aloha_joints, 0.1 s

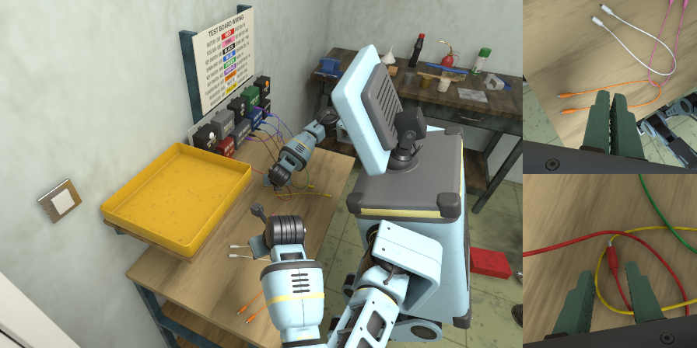R joints 113 19 -110 96 61 -99 140, 535 -167 50, 31 -53 -79, -86 -51 0, 31. L joints 118 87 -64 140 -74 83 -164, 352 299 276, 34 -28 -90, -64 -77 0, 4. Torso joints 426. Base. Camera 143 738 981, 34 -67 -66, -89 -46 1
[2.063, 1.525, -1.124, 2.445, -1.292, 1.448, -2.864, 0.03, 1.969, 0.330, -1.913, 1.675, 1.069, -1.730, 2.436, 0.28, 0.426, 0.000, 0.000, 0.000]

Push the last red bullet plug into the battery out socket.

[2.063, 1.526, -1.124, 2.445, -1.292, 1.448, -2.864, 0.06, 1.945, 0.348, -1.928, 1.657, 1.038, -1.698, 2.422, 0.28, 0.426, 0.000, 0.000, 0.000]
